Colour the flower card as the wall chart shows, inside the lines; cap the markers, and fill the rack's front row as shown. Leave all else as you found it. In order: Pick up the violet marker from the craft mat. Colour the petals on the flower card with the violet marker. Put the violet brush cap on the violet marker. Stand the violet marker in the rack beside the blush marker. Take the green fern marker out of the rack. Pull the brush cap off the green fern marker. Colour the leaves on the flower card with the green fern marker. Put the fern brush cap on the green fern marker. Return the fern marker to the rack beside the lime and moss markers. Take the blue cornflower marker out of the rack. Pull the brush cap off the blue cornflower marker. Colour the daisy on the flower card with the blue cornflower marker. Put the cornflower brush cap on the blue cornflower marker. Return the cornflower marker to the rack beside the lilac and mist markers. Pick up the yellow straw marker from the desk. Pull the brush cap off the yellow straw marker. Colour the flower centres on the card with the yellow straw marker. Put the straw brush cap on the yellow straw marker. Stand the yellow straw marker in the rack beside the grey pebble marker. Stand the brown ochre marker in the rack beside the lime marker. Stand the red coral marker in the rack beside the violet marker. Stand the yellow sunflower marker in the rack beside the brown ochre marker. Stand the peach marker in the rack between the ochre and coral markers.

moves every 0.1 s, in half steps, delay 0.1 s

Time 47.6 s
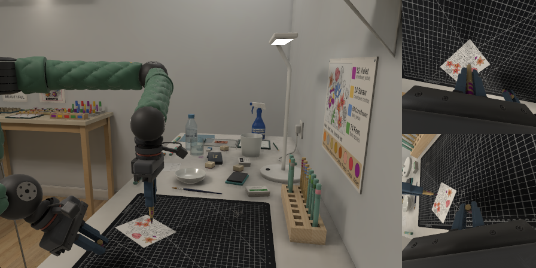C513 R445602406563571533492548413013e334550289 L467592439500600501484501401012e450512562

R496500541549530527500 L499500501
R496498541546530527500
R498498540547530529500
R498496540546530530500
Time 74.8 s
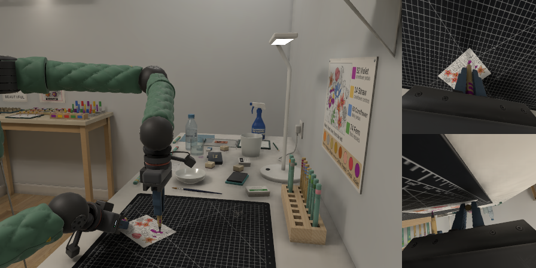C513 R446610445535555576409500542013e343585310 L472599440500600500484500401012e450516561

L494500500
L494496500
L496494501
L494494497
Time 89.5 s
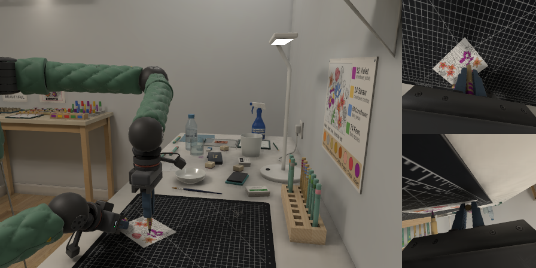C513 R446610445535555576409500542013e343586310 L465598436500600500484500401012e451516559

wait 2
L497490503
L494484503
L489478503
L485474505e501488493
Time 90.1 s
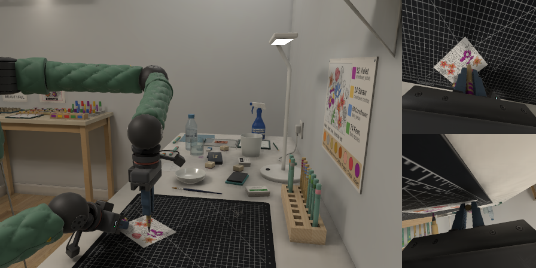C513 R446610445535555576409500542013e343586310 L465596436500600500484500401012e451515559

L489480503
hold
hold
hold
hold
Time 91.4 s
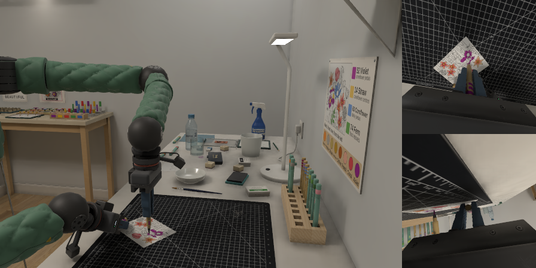C513 R446610445535555576409500542013e343586310 L465598437500600500484500401012e451516559

L500500500
L501500499
hold
hold
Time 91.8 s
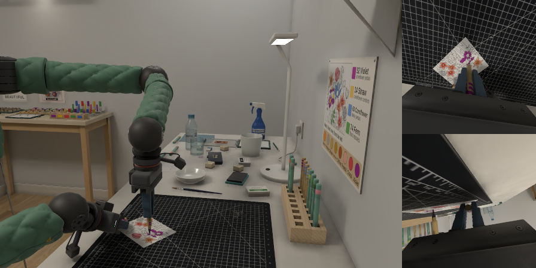C513 R446610445535555576409500542013e343586310 L465599436500600500484500401012e451516559

L499496501
L499494501
L500494500
L503496497
L501500499
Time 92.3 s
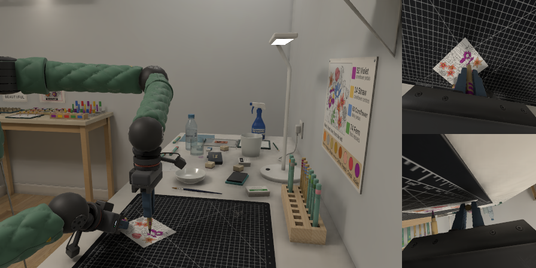C513 R446610445535555576409500542013e343586310 L466598436500600500484500401012e451516559

L499502501
L500500503
L501500504
hold
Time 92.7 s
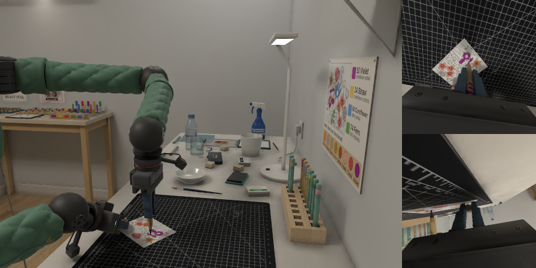C513 R446610445535555576409500542013e343586310 L466599436500600500484500401012e451516558

L500498503
L500496503
L500494503
L506494503
L511494503
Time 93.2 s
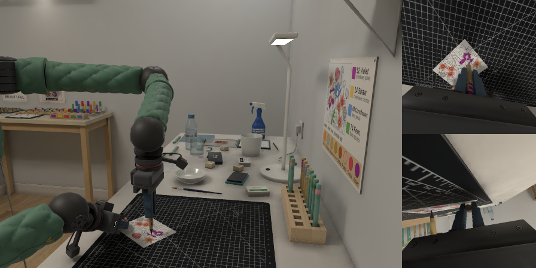C513 R446610445535555576409500542013e343586310 L467598436500600500484500401012e451516558

L510496501
L507500501
L501502501
L500502503
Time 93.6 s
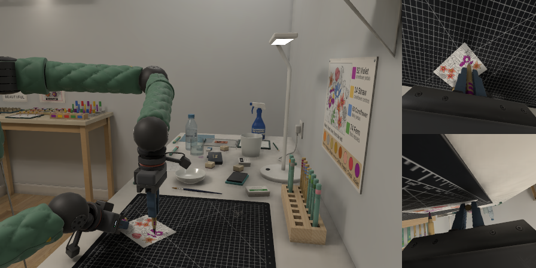C513 R446610445535555576409500542013e343586310 L469598436500600500484500401012e451516558

L499500504
L500500506
hold
hold
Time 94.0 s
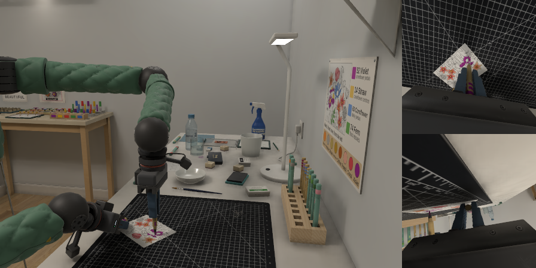C513 R446610445535555576409500542013e343586310 L469599436500600500484500401012e451516559

L500496503
L499494504
L500494508
L500496511
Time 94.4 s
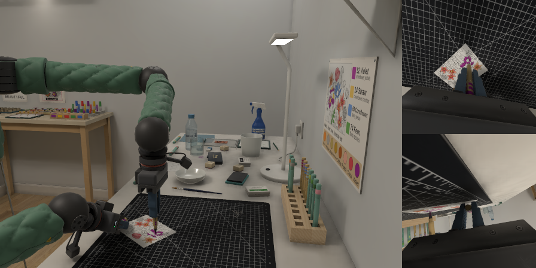C513 R446610445535555576409500542013e343586310 L469598437500600500484500401012e451516559

L500500508
L499502504
L497500503
L496500501
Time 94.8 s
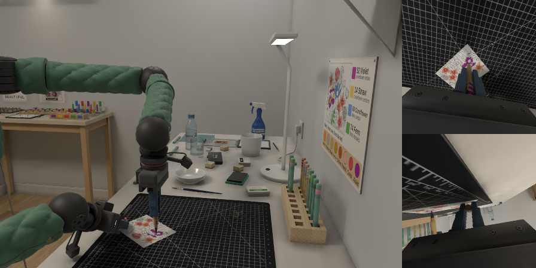C513 R446610445535555576409500542013e343586310 L469599438500600500484500401012e450516560

L496500501e501500493
L493500502
L493500502
L493498502
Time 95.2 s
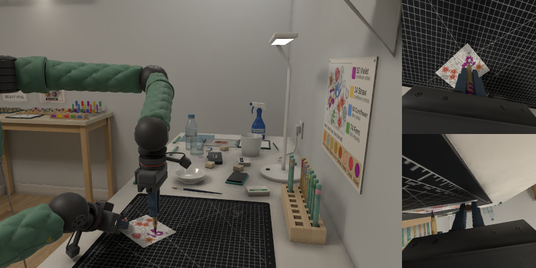C513 R446610445535555576409500542013e343585310 L469599438500600500484500401012e451515560

L496496501
L500494503
L506494508
L512494514
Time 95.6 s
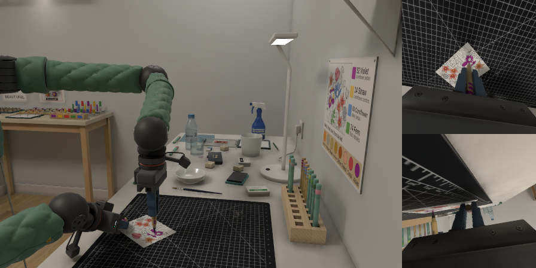C513 R446610445535555576409500542013e343585310 L469598438500600500484500401012e450515560

L510496513
L507498510
L503500506
L501502504
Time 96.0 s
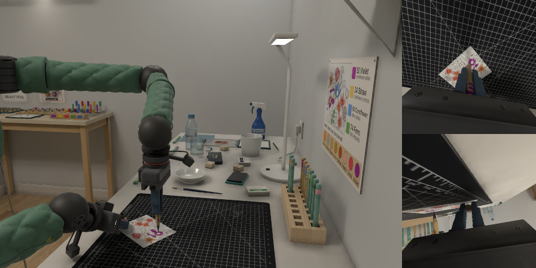C513 R446610445535555576409500542013e343585310 L471598440500600500484500401012e450515562

hold
L501500501
L501500501
hold
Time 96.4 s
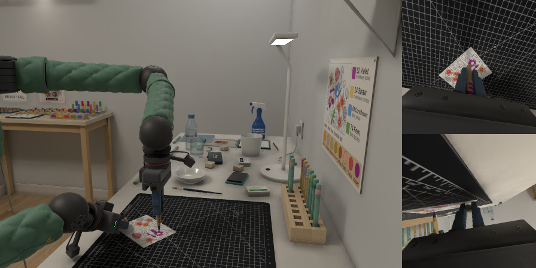C513 R446610445535555576409500542013e343585310 L471599440500600500484500401012e450516562

L499496501
L499494501
L503494500
L506496500
L503500500
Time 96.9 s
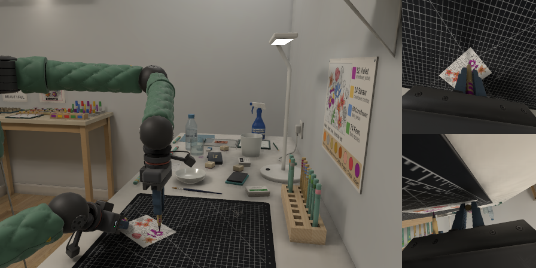C513 R446610445535555576409500542013e343585310 L472598440500600500484500401012e450516561

L500502503
hold
hold
L497496503
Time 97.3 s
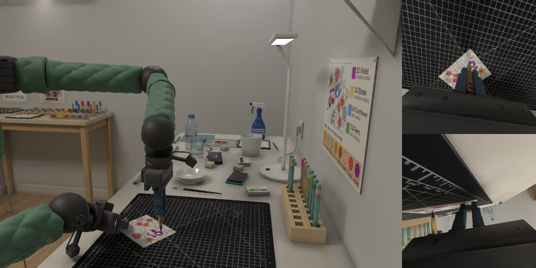C513 R446610445535555576409500542013e343585310 L472599440500600500484500401012e450516562

L499494501
L499494501
hold
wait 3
L503498500
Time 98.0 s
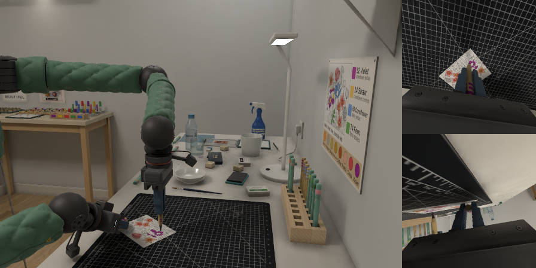C513 R446610445535555576409500542013e343585310 L472598440500600500484500401012e450516562

L504498499
L501500499
L499502501
L501502504
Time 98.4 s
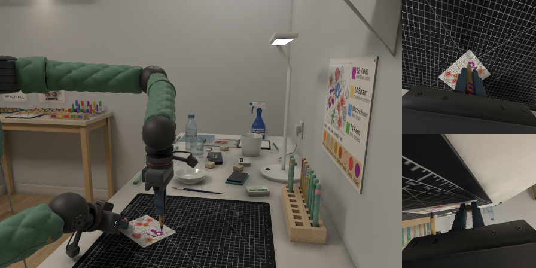C513 R446610445535555576409500542013e343585310 L473598439500600500484500401012e450516561

L503500506
hold
hold
L500496503
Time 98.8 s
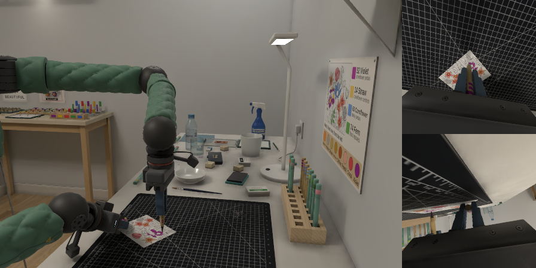C513 R446610445535555576409500542013e343585310 L473599440500600500484500401012e450516561

L499494501
L500494500
L501496496
L500500497
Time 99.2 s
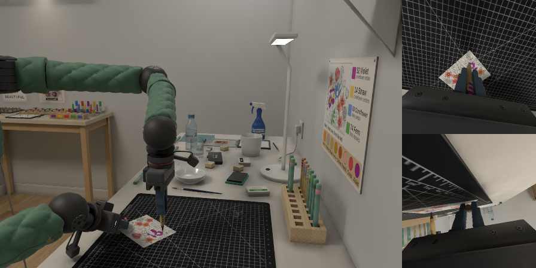C513 R446610445535555576409500542013e343585310 L474598439500600500484500401012e450516561

hold
hold
L500498503
L500496503
L499494501
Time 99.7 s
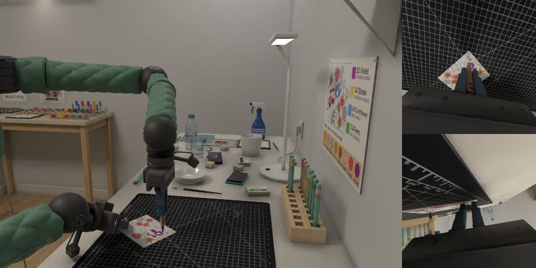C513 R446610445535555576409500542013e343585310 L474599439500600500484500401012e450516561

hold
L499498499
L499500499
hold
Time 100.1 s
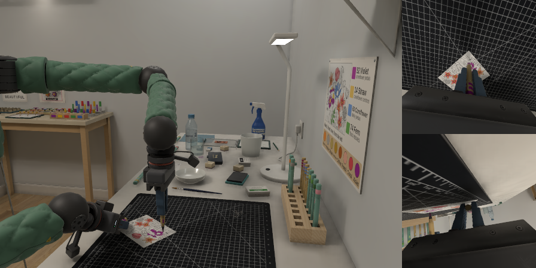C513 R446610445535555576409500542013e343585310 L474598439500600500484500401012e450516560

L499500501
hold
L497496503
L497494503
L489494506
